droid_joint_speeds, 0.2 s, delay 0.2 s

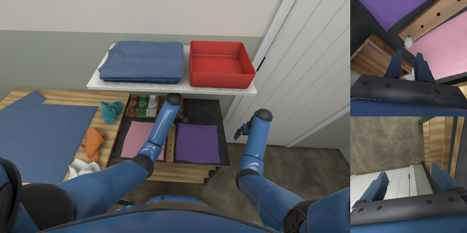R joints 23 19 84 0 -103 -23, 516 -397 23, 0 0 -100, 0 100 0, 94. L joints -22 25 86 -11 -106 59, 576 59 95, 16 13 -98, -65 76 0, 30. Torso joints 619. Head 3 54. Camera 103 3 794, 58 3 -81, 5 -100 0

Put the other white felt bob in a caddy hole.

[0.00, 0.00, 0.00, 0.00, 0.00, 0.00, 0.00, -0.02, -0.01, 0.01, -0.01, 0.01, -0.03, 0.68, 0.000, 0.00, 0.00]
